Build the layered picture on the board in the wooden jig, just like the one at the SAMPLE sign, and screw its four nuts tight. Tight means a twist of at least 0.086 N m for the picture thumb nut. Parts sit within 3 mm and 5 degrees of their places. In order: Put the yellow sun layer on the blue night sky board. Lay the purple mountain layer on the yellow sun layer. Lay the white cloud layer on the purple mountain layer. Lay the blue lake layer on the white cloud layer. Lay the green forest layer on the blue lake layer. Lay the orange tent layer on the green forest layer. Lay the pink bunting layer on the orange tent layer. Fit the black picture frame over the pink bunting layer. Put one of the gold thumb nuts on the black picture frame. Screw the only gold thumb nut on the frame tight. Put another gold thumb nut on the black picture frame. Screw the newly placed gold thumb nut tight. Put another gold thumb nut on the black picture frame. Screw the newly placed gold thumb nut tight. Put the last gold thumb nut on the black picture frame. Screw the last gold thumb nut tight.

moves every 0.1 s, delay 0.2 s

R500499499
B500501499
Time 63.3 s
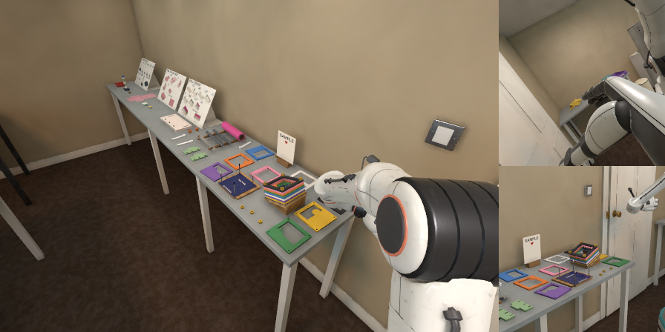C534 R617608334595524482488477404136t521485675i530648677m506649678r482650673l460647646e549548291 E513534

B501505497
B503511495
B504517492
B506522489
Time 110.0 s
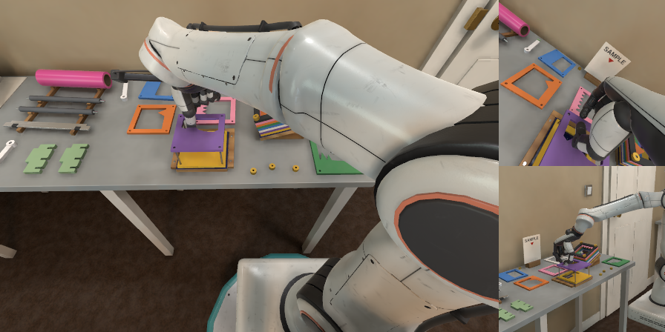C555 R463617374496600498501502600001t524550655i526580658m510563590r485561580l468560572e535529265 E500554

R501504499
R501501499
hold
hold
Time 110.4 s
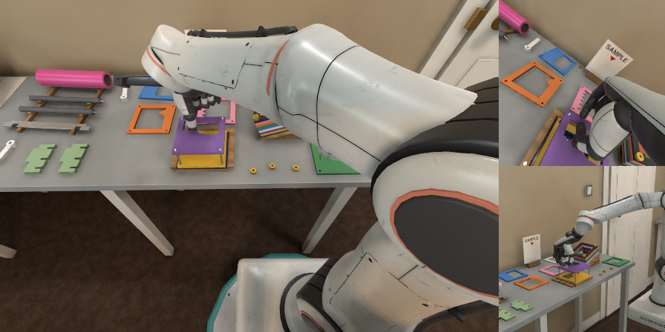C555 R462619374496600498501502600001t524550655i526580658m510563590r485561580l468560572e535529265 E500554

R501505500500500501500
R501511499
R501515499
R501514500
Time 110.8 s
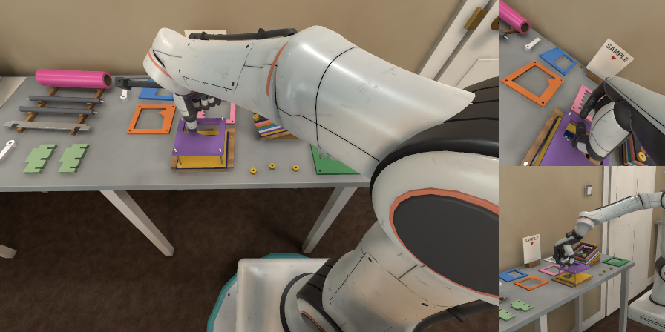C555 R462622374496600498501502600001t524550655i526580658m510563590r485561580l468560572e534529266 E500554

R501509500
hold
R501499499
hold
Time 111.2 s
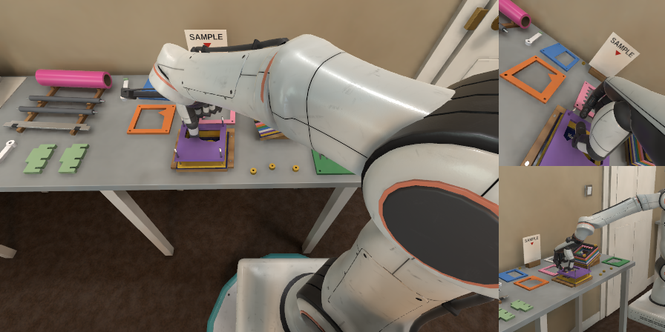C555 R462626374496600498501502600001t524550655i526580658m510563590r485561580l468560572e534529267 E500554

R501500500500499500500
R501506500
R501512499
R501515499
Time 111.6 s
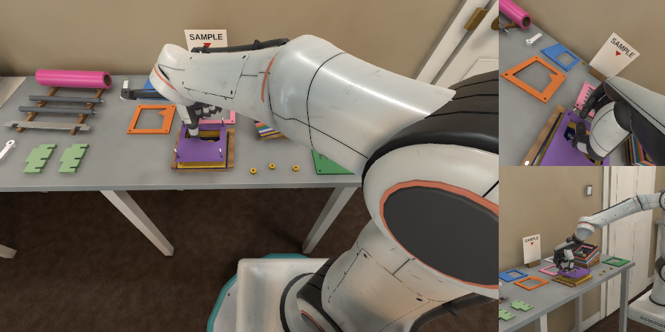C555 R463628374496600498500502600001t524550655i526580658m510563590r485561580l468560572e533529267 E500554

R501513500500500500500t502510495i502491496
R501507500t501504499i501497499
Rt500499500i500501500
hold
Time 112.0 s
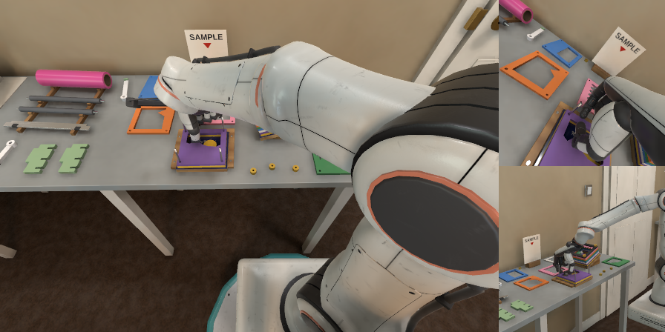C555 R462632374496600498500502600001t524549655i526580657m509563590r485561580l468560572e532529269 E500554

Rt500498500i499503500
Rt500497501i499503500
Rt500494501i499505500
Rt500493502i500503500
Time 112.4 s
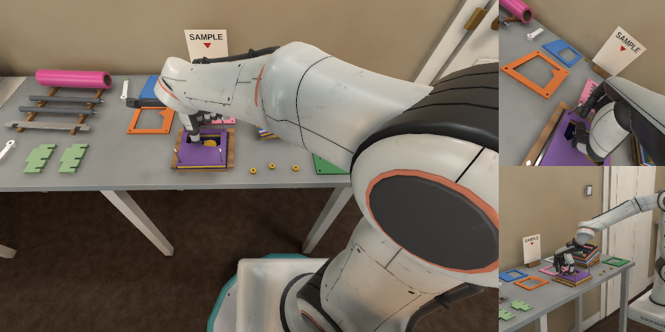C555 R462632374496600498500502600003t524549654i525583657m509563590r485561580l468560572e532529269 E500554

Rt500493502
Rt500493502
Rt500494502
Rt500494503r501500500l499500500
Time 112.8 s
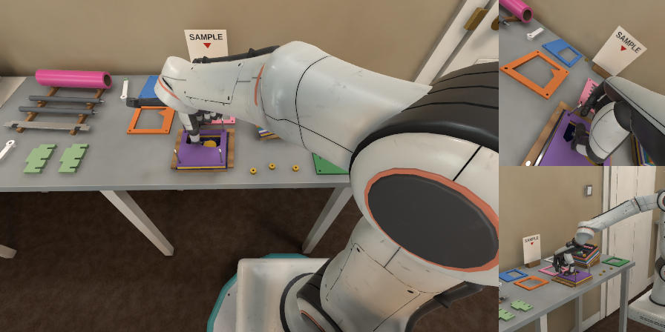C555 R462632374496600498500502600009t524544654i525586657m509563590r485561580l468560572e532529269 E500554

hold
hold
Rr499500500l501500500
R501502499
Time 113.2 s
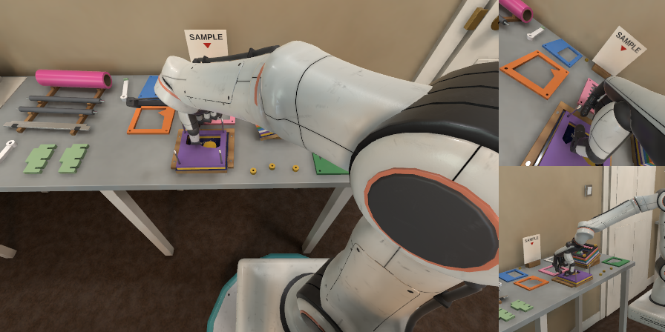C555 R462632374496600498500502600011t524542655i525586657m509563590r486561580l467560572e532529269 E500554

R501500500t499497502
R501500501t499498502
R501500502
R501500502
Rt500501501
Rt500502500
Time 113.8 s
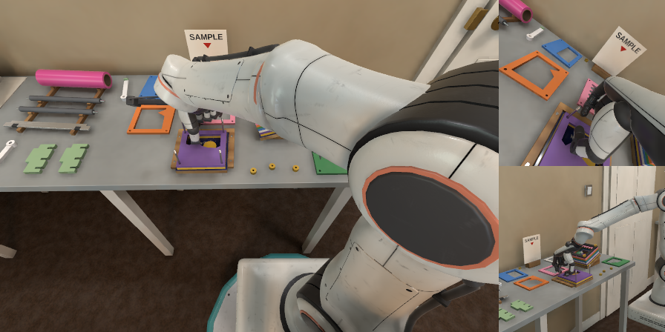C555 R462632375496600498500502600014t524540656i525586657m509563590r485561580l468560572e532529269 E500554

hold
Rt500503499
R501496500t500501499i499503500m500499507r500499502l501499502
R501487500t500502499m500499508r500497509l502496505
R501473500t501501499i500502499m499500509r500498506l502497509
